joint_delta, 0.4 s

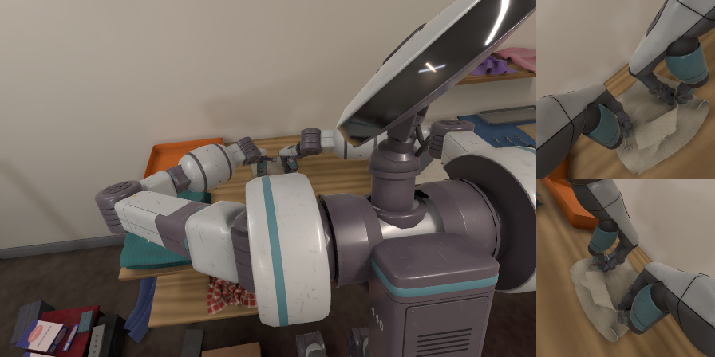R joints 93 28 -90 102 39 -61 55, 707 77 801, -2 -2 -100, 88 47 -3, 0, tips 22 41 152, 30 59 154, 7 60 154. L joints 86 54 -82 109 39 -55 54, 722 199 800, 0 0 -100, -98 22 0, 0, tips 22 -57 149, 30 -66 154, 6 -63 151. Torso joints 454. Base. Camera -178 213 1660, 71 -3 -71, -11 -99 -6

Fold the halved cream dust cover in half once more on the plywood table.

R501502503503500499500501t504537485i498477488m500489494 L502500501501505495497500t505475487i498522489m500506497 B500500500
